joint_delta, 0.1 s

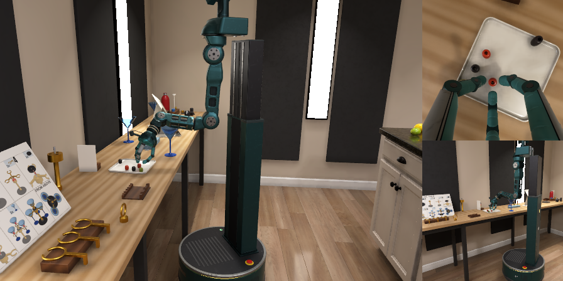R joints 20 -4 103 47 -69 94, 465 -46 49, 38 -4 -92, -56 -81 -20, 28, tips 0 -23 153, 19 11 153, -19 11 153. Torso joints 754. Base. Camera 775 1612 593, -38 -89 -25, -92 39 1

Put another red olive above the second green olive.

R501500466511523472493t500503499i497499499m503499499
